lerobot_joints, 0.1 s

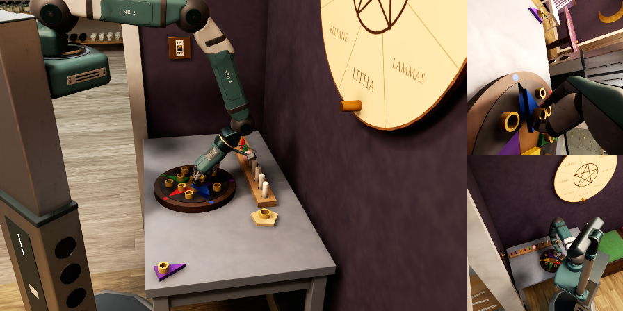R joints 39 86 76 61 139, 341 -213 61, 8 44 -89, -99 13 -2, 12, tips 15 28 124, 15 65 126, 6 44 63. Torso joints 895. Base. Camera -519 -1061 782, 68 57 -46, 64 -77 1
{"j1.pos": 38.9, "j2.pos": 86.4, "j3.pos": 75.6, "j4.pos": 61.2, "j5.pos": 139.2, "grip.pos": 12, "thumb_x.pos": 15.1, "thumb_y.pos": 27.6, "thumb_z.pos": 124.1, "index_x.pos": 15.2, "index_y.pos": 64.8, "index_z.pos": 125.5, "middle_x.pos": 6.1, "middle_y.pos": 44.4, "middle_z.pos": 63.0, "t1.pos": 895.2, "forward.pos": 0.0, "left.pos": 0.0, "turn_left.pos": 0.0}

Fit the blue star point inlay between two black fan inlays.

{"j1.pos": 38.5, "j2.pos": 86.6, "j3.pos": 75.8, "j4.pos": 60.3, "j5.pos": 142.9, "grip.pos": 0, "thumb_x.pos": 16.2, "thumb_y.pos": 35.7, "thumb_z.pos": 122.2, "index_x.pos": 16.3, "index_y.pos": 56.7, "index_z.pos": 123.6, "middle_x.pos": 6.1, "middle_y.pos": 44.4, "middle_z.pos": 62.9, "t1.pos": 895.2, "forward.pos": -0.2, "left.pos": 0.0, "turn_left.pos": 0.0}
